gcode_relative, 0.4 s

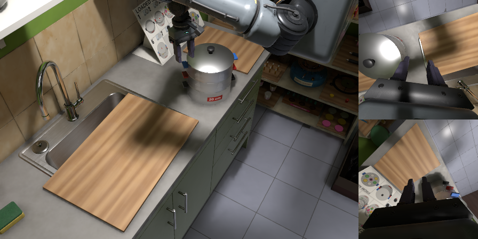R 380 -315 281, 0 0 -100, -91 42 0, 22. L 403 142 296, -13 6 -99, 42 91 0, 46. Base. Camera -164 1062 1138, 36 -56 -74, -85 -53 -1

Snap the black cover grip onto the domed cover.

T2 G91 G1 X7.2 Y61.3 Z7.1 A-3.1 B-6.6 C0.2 S46.4
